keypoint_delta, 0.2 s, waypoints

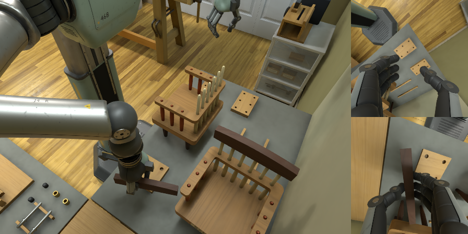R -116 684 286, -1 100 1, 20 0 98, 12, tips 0 -16 144, 23 13 146, 0 13 146, -23 13 146. L 185 519 840, 0 100 0, 97 0 26, 44, tips 0 32 145, 23 -30 147, 0 -30 147, -23 -30 146. Base. Camera 823, 0 79 61, 100 0 0

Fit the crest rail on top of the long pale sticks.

R545418535505500513490500492t500530483i500484493m500483492r500484493 L500499501504500500496500497t500500500i500500500m500499501r500499500 B500501500
